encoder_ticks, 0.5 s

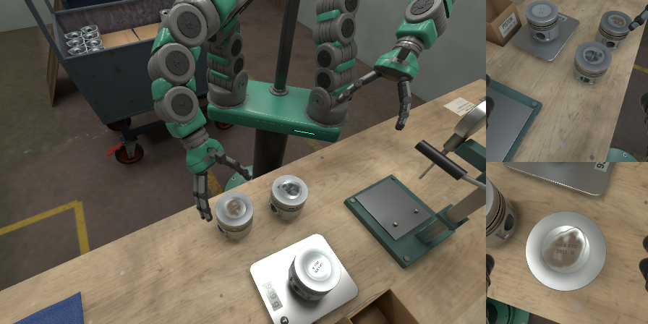R joints 20 5 -23 24 83 25 -8, 633 -41 137, 26 52 -82, 89 -45 0, 126, tips 0 -75 146, 12 74 147, -12 74 147. L joints 48 -10 21 36 9 15 26, 397 257 276, 70 -31 -64, -41 -91 0, 126, tips 0 75 145, 12 -74 147, -12 -74 147. Camera 946 67 665, -62 -14 -77, -24 97 2
2273,2101,1792,2319,2993,2328,1960,126,0,-75,146,12,74,147,-12,74,147,2599,1939,2282,2452,2147,2217,2341,126,0,75,145,12,-74,147,-12,-74,147

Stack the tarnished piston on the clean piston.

2219,2120,1786,2336,3053,2302,1892,103,0,-60,145,12,58,146,-12,57,146,2599,1939,2282,2452,2147,2217,2341,126,0,75,145,12,-74,147,-12,-74,147
